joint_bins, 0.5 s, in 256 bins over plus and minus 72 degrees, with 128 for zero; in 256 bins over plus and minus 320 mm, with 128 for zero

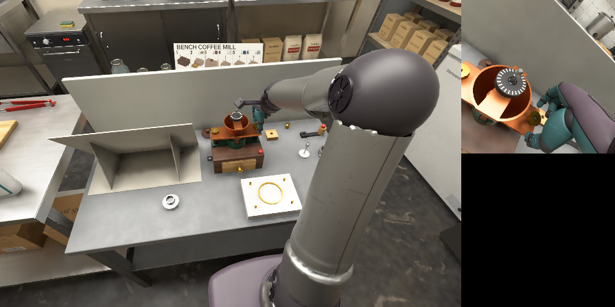R joints 22 24 17 101 -7 19 -2, 598 -49 931, 0 0 -100, 100 -1 0, 32, tips 15 14 124, 15 80 126, 6 44 74, -10 40 66, -21 39 59. Torso joints 601. Base. Head -9 50. Camera 18 141 1482, 63 -10 -77, -15 -99 0

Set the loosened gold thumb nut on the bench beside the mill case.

128 128 128 128 128 128 128 59 128 131 128 128 124 128 128 128 128 128 128 128 128 128 128 128 128 128 128 128 128
